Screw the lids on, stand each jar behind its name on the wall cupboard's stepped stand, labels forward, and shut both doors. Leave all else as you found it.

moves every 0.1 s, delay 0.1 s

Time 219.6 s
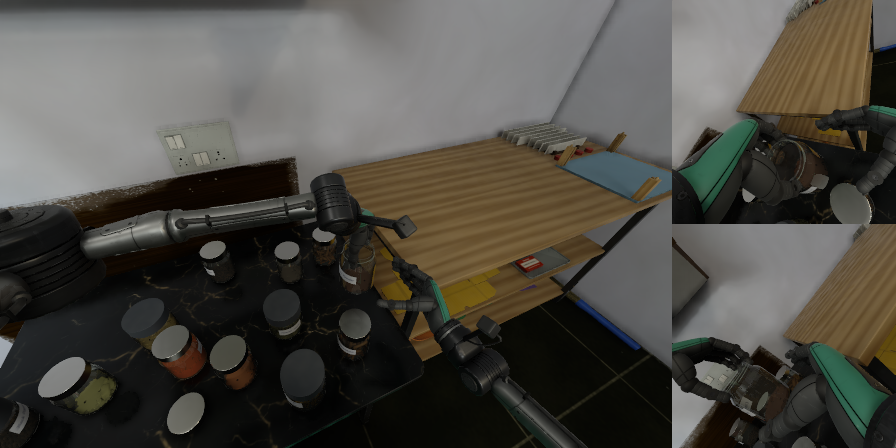C541 R531618338409500542542500591096t515486622i521608623m504608624r487609621l472606601e599598223 L516603346500600500461500408058t516488624i521414626m503415625r487423622l473420609e423553298 E500536

R476500510
R473500512 L500499499
R475500512
R477500510
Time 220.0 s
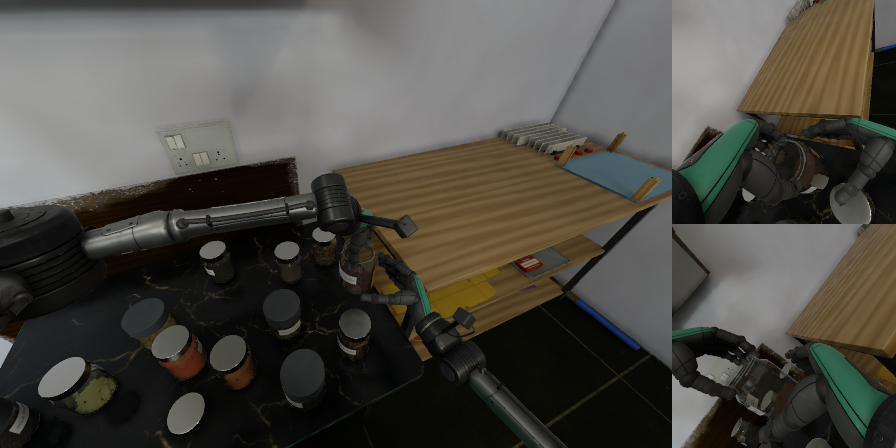C541 R523619343409500542542500591096t515486622i521608623m504608624r487609621l472606601e592603227 L516604346500600500461500408058t516488624i521414626m503415625r487423622l473420609e423553298 E500536

R480500509 L500499500t502456486r500502499
R484499507
R489499505
Lt502456486r501505499
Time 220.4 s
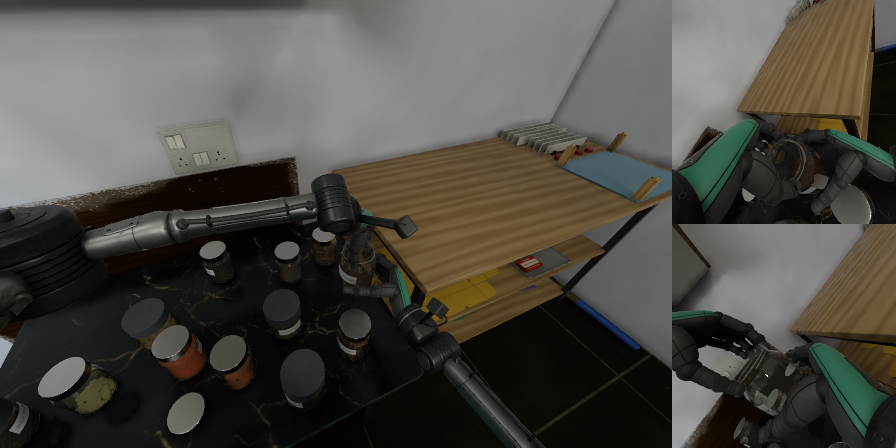C541 R514619347409500542542500591096t515486622i521608623m504608624r487609621l472606601e584606231 L516604346500600500461500408058t515488624i521414626m503415625r487422621l473420609e423553298 E500536

hold
hold
Rt500502501i500496502m500498501r500496501l500497502
Rt500508502i500490502m500492501r500490501l500492504
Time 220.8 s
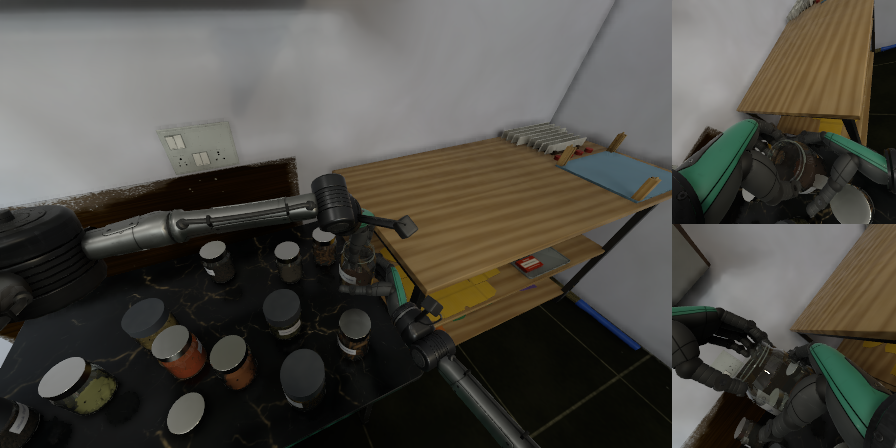C541 R513619347409500542542500591096t515486622i521608623m504608624r487609621l472606601e583607231 L516604346500600500461500408058t515488624i521415626m503415625r487423621l473420609e423553298 E500536

Rt500511502i500488502m500489501r500488501l501490505
Rt500509501i500491500m500488500r500488500l501494503
Rt500507500i500490500m500488500r500489500l500499501
Rt500510500i500489500m500488500r500489500l500498501
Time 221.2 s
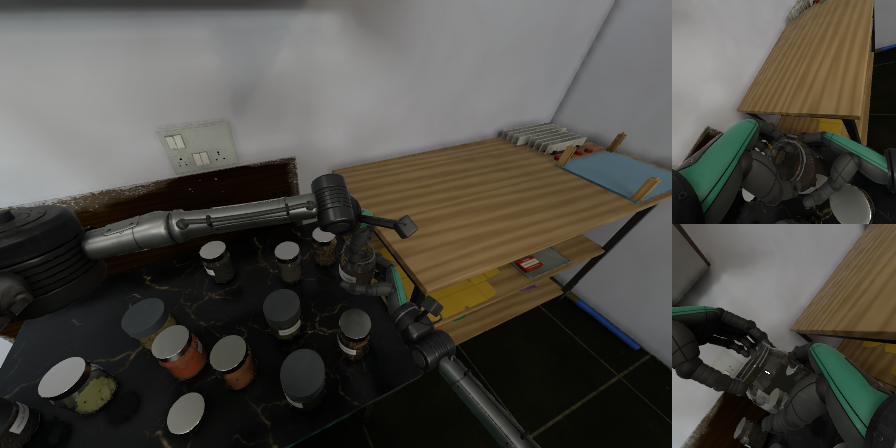C541 R513619347409500542542500591082t515497624i521594625m504595625r488594622l472597606e583607231 L516604346500600500461500408058t515488624i521415626m503415625r487423621l473420609e423553298 E500536

Rt500506500i501500500m501500500r500501500l500493503
Rt500513501i500496501m501500500r500499500l500493503 Lt502455486r500502500
Rt501531499i500486500m500495499r500497500
Rt503546493i499474498m500487498r500493500
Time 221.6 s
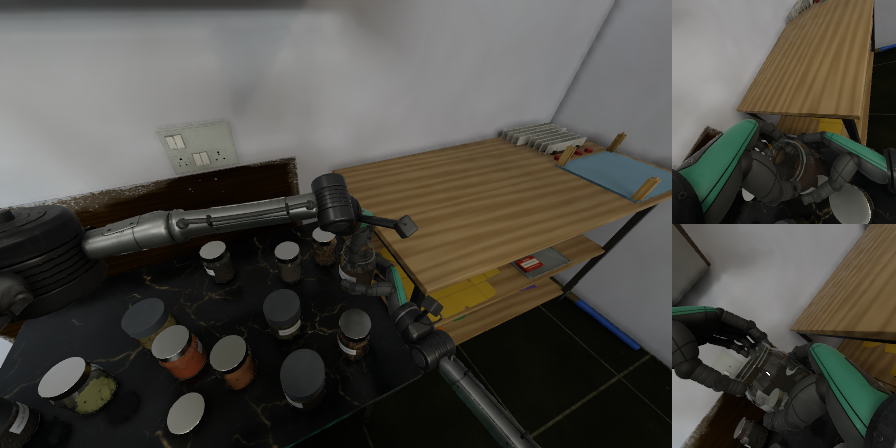C541 R513619347409500542542500591074t515502624i521591626m504591625r487591622l472592608e583607231 L516604346500600500461500408058t515488624i521415625m503415625r487423621l473420609e423553298 E500536

Rm500487499r500493500
Rt503547491i500473498m500486499r501493500l501497501
Rr501493500
Rt502547490
hold
L500500500t502465492i499521497m501513498
Lt500488499i500507500m500505500r500501500
L500499500t500501500i500499500m500499500r500499500l500499500
Lt500501500m500499500r500498500l500498500
